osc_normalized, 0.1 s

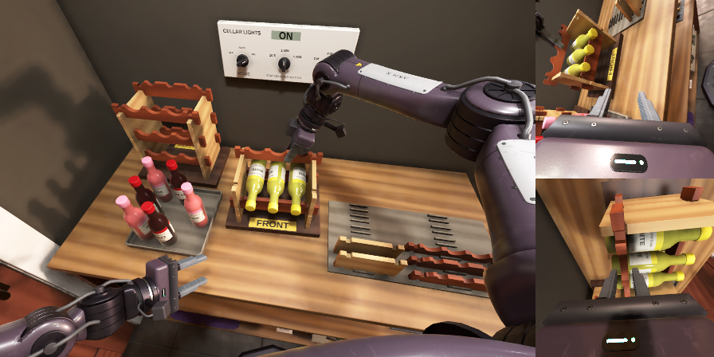R 637 -189 199, 11 33 -94, -95 32 0, 27. L 373 97 123, 41 -74 -54, -68 16 -72, 47. Base. Head -12 50. Camera 132 -16 725, 62 -13 -77, -21 -98 0

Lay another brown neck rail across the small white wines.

[-0.001, 0.002, 0.042, 0.000, 0.000, 0.000, 0.52, 0.000, 0.000, 0.000, 0.000, 0.000, 0.000, 0.14, 0.000, 0.000, 0.000, 0.000, 0.000]
